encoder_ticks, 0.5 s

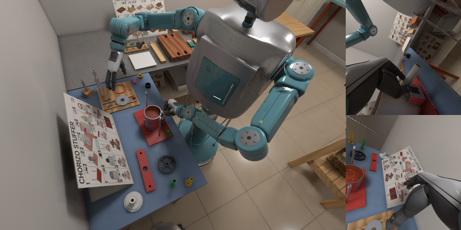R joints 28 67 -12 121 71 -74 10, 447 -329 263, 0 0 -100, 90 43 0, 96, tips 15 -12 123, 22 106 124, 4 106 126. L joints 79 12 -119 105 19 -14 26, 310 -125 86, 25 -35 -90, 35 90 -25, 6, tips 15 -33 124, 15 -61 125, 7 -45 63. Torso joints 349. Base. Camera 707 213 840, -45 -33 -83, -70 71 10
2367,2812,1909,3422,2851,1206,2159,96,15,-12,123,22,106,124,4,106,126,2947,2188,697,3237,2265,1892,2343,6,15,-33,124,15,-61,125,7,-45,63,349,0,0,2048

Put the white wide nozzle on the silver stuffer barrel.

2367,2812,1909,3421,2851,1206,2159,96,15,-13,123,21,106,124,4,106,126,2936,2188,697,3228,2258,1895,2339,0,17,-58,114,21,-37,114,6,-45,63,349,0,0,2048
